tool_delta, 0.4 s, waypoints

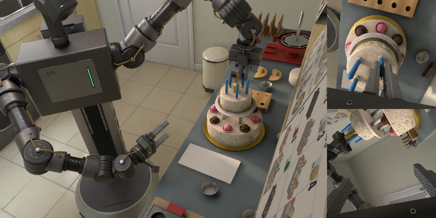R -77 797 772, 74 -18 65, -8 93 35, 110. L 239 658 894, 0 100 0, 88 0 -47, 8. Base. Camera 1758, -7 66 75, 99 10 0

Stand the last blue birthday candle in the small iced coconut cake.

R500500500 L500499499500500499515 B500500500
